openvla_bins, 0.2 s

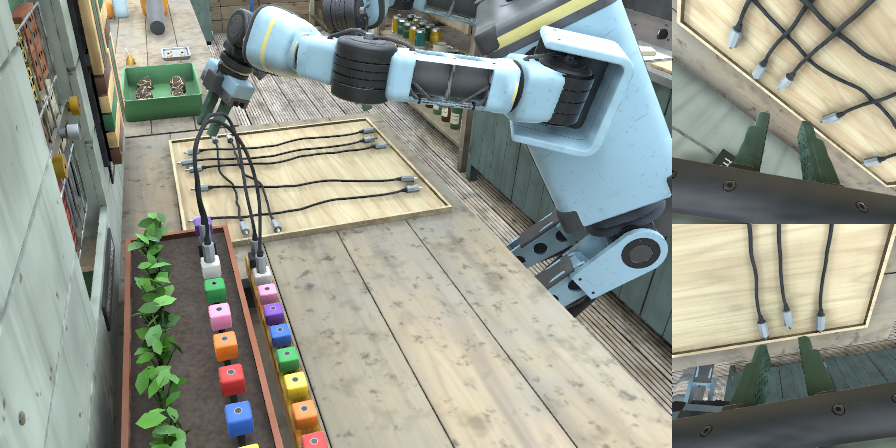R 59 -276 1345, 21 73 65, -41 -53 74, 30. L -261 -203 1225, -47 79 39, 60 61 -51, 30. Base. Camera 577, 0 -86 -52

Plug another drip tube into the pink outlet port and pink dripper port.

144 139 131 129 136 106 70 112 136 138 93 153 132 70 128 128 128
